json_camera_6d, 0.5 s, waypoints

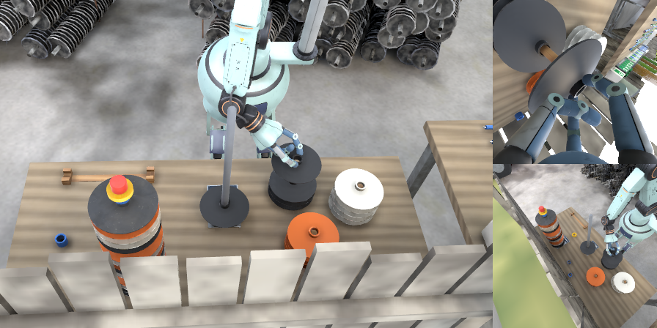R 138 -17 1455, 70 61 37, 62 -28 -73, 34, tips 0 28 102, 23 9 149, -21 8 149. Base. Camera 1335, 7 -59 -80
{"arm": {"position": [0.138, -0.017, 1.455], "rotation": [0.345, -0.742, 0.575, 0.625, -0.275, -0.731], "gripper": 0.034, "thumb": [0.000, 0.028, 0.102], "index": [0.023, 0.009, 0.149], "middle": [-0.021, 0.008, 0.149]}, "base": [0.000, 0.000, 0.000]}

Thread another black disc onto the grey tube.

{"arm": {"position": [0.131, -0.068, 1.340], "rotation": [0.344, -0.743, 0.574, 0.622, -0.278, -0.732], "gripper": 0.019, "thumb": [0.000, 0.028, 0.102], "index": [0.013, 0.007, 0.146], "middle": [-0.011, 0.006, 0.146]}, "base": [0.000, 0.000, 0.000]}
